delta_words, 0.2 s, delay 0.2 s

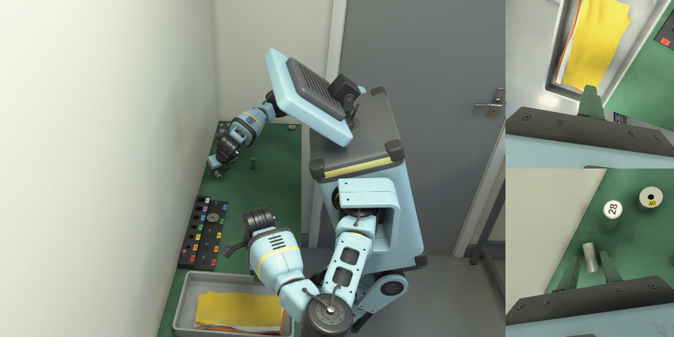R -150 1114 1456, -27 87 41, 83 0 55, 39. L 10 996 815, 0 100 0, -8 0 100, 0. Base. Camera 1148, 0 60 80, 100 0 0

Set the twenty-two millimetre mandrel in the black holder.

R down 16 tipaway 0 B500500500
